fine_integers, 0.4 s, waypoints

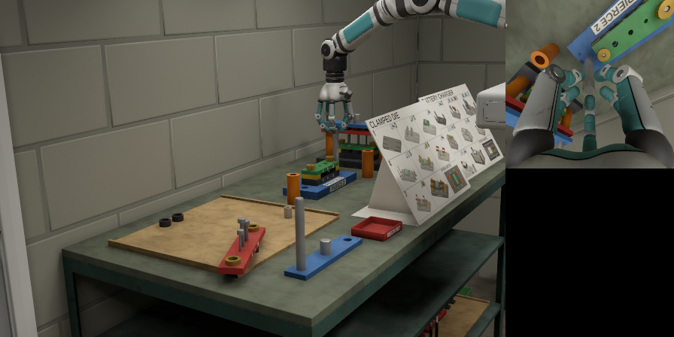R 745 -221 175, 0 0 -100, 100 0 0, 34, tips 0 -25 147, 24 -8 146, 15 20 146, -15 21 146, -24 -8 146. Base. Camera -250 1588 544, 58 -78 -23, -81 -59 -4
74549,-22149,17490,-22255,-22151,-81,3432,0,-2493,14693,2358,-782,14648,1473,2028,14606,-1477,2077,14622,-2367,-784,14608,0,0,0

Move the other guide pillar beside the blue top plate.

74550,-22141,16772,-22262,-22158,-83,3313,0,-2293,14593,2258,-682,14648,1494,2075,14641,-1477,1977,14622,-2410,-793,14601,-7,0,0
